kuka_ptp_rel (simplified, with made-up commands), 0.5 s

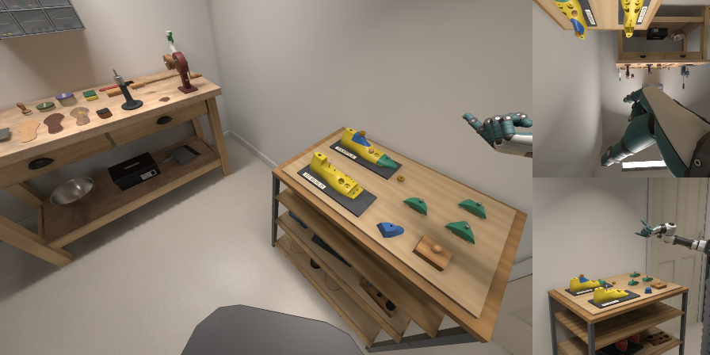R joints 19 66 85 -39 43 -33, 565 -422 1228, 86 18 49, 20 76 -62, 72, tips 15 -12 123, 15 106 124, 6 44 75, -10 40 66, -21 39 60. Torso joints 325. Base. Head 10 43. Camera 97 8 1426, 68 13 -72, 17 -99 -1

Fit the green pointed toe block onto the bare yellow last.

PTP_REL {A1 -6.44, A2 2.09, A3 1.94, A4 29.79, A5 -8.31, A6 -2.10}
GRIP(71.5)
